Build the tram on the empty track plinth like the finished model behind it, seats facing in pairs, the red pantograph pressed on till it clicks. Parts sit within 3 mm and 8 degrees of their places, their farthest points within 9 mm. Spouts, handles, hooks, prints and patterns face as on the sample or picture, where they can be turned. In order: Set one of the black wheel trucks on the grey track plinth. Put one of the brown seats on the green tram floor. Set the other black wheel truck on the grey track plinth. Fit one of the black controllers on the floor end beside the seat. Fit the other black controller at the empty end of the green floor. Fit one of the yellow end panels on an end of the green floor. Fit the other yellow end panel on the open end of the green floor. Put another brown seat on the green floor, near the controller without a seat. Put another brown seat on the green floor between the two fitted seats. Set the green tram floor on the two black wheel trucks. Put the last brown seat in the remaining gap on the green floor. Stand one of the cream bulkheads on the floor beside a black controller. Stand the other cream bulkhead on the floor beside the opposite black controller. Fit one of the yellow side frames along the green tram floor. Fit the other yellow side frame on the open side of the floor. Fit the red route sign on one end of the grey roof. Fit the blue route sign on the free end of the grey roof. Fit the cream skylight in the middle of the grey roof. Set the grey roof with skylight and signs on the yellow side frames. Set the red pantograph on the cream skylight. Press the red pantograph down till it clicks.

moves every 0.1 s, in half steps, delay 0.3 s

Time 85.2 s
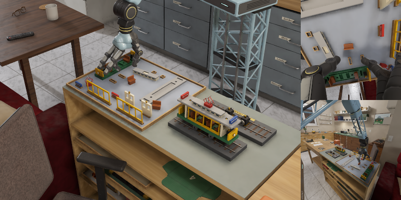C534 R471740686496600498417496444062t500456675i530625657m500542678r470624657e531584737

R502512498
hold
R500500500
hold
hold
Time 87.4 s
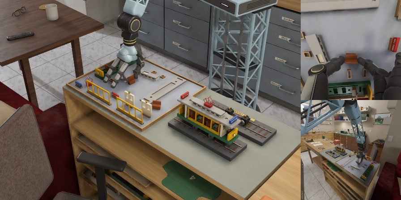C534 R474753683497600497423496436035t500470676i530625657m500529678r470625657e526592733

Rt500514496i500492506r500494505
R500496500i500492506m500479493r500496503
R500480502t500513496i500492505r500498501
R498462506502504500500i500492505r500498501
R488450520502518502500i500492505r500498501
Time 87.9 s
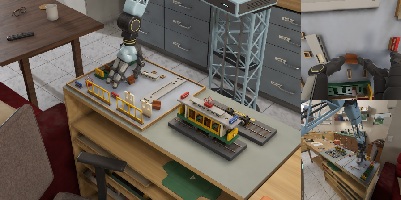C534 R474753683497600497423496436032t500472675i530614666m500527677r470611668e526592733

R480450534502534504500i500492505r500495503
R474464544504552506500
R472478546506562506500i500496502r500495503
R472492544508568506500
R470498544508568506500
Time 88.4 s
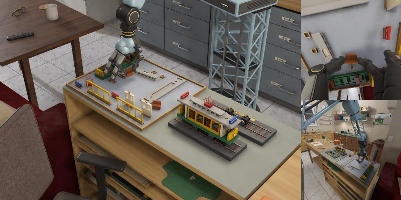C534 R471743688495600499414495449032t500472675i530601674m500527677r470606671e530586735

R472500546508568506500i500498501r500498501
R472502546510568504500
R470504544510568504500
R470504544510566502500
R472506544510564500500r500498501
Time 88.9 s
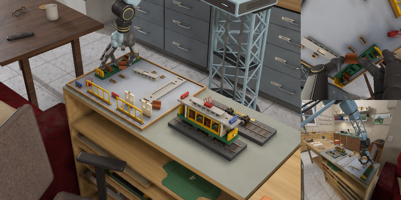C534 R465741698493599507400493500032t500472675i530598675m500527677r470602673e537586730

R472504542510560500500
R474510540508550500500
R476512536506536500500
R482516528504518500500
R488516518502506500500
